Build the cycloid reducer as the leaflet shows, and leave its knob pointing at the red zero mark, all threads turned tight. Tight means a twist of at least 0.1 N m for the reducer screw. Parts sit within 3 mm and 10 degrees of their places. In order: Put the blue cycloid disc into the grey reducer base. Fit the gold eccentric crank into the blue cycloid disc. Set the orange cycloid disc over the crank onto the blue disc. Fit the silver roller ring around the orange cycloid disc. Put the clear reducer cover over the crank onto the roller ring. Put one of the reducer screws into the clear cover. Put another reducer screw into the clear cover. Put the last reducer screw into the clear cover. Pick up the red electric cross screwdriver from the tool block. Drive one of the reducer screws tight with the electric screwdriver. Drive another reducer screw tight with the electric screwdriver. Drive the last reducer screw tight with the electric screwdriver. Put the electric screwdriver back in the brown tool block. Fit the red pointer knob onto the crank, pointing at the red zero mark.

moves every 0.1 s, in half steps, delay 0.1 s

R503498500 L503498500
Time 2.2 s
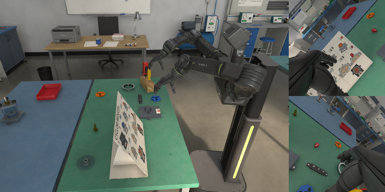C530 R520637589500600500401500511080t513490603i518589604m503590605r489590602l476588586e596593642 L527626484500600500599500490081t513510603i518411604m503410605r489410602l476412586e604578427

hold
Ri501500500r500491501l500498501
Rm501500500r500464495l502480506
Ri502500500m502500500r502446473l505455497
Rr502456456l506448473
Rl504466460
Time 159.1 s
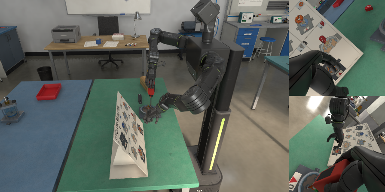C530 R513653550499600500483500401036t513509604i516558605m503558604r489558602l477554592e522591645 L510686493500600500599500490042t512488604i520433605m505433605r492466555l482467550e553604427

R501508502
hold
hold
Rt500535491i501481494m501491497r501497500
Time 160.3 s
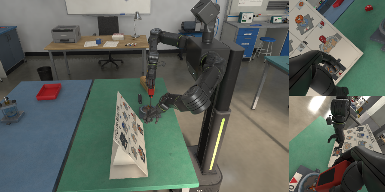C530 R513653550499600500486500401035t503509603i519555605m505559604r491563602l477554592e522591645 L510686493500600500599500490042t512488604i520433605m505433605r492466555l482467550e553604427

Rt522537490r499493498
hold
Rt523537490
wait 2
R501504504500492500500m499489497r498494499
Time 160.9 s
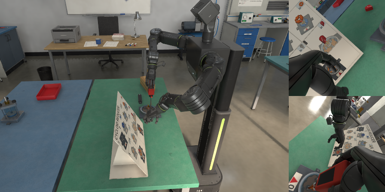C530 R513653550499600500486500401036t505509603i519555605m505559604r491563602l477554592e522591645 L510686493500600500599500490042t512488604i520433605m505433605r492466555l482467550e553604427

R500500506500478500500
R501496507500466500500e498486494
R501494507501462502500
R502492506500460500500t518536489i498482494m499488496
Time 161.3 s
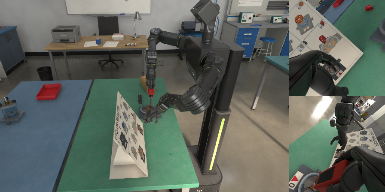C530 R513653550499600500497500400036t509509604i519557605m504560605r490562602l477554592e522590645 L510686493500600500599500490042t512488604i520433605m505433605r492466555l482467550e553604427

R504488505500460500500
R504490505500464500500
R504490505498470501500t511534490i499479493m500489496r500497500
R504490505498476501500t508534490
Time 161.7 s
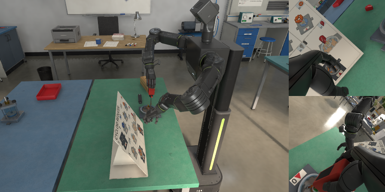C530 R513653551499600500521500402036t518511604i517559606m503559605r489559601l477554592e521590644 L510686493500600500599500490042t512488604i520433605m505433605r492466555l482467550e553604427

R504490505500476500500t505533490i499478492r501497500
R503490503500478500500t503533490r501497500
R504490502500478500500t501532491
R504490502500484500500t499532491r500497500
